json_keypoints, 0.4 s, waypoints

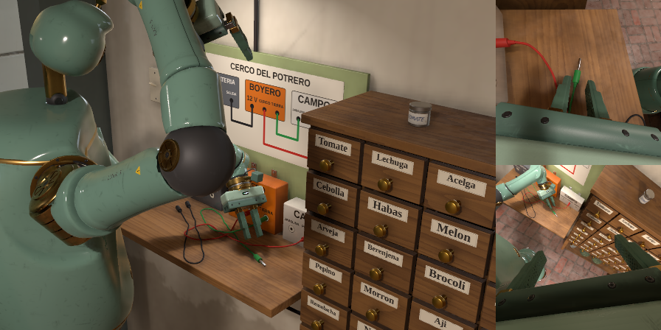R 293 -172 616, 54 42 -73, 84 -36 41, 110. L 496 218 66, 8 -62 -78, -99 -15 1, 24. Base. Camera 34 -1157 849, 29 88 -37, 95 -31 1
{"right": {"points": [229.1, -223.0, 704.0, 238.8, -149.2, 589.6, 348.0, -195.7, 642.6]}, "left": {"points": [486.1, 292.9, 159.5, 474.4, 214.7, 66.5, 518.1, 221.3, 66.0]}, "base": [0.0, 0.0, 0.000]}

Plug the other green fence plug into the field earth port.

{"right": {"points": [229.3, -223.0, 703.9, 238.9, -149.2, 589.5, 348.1, -195.8, 642.5]}, "left": {"points": [490.3, 270.4, 107.2, 478.9, 192.3, 14.2, 522.6, 199.0, 13.6]}}
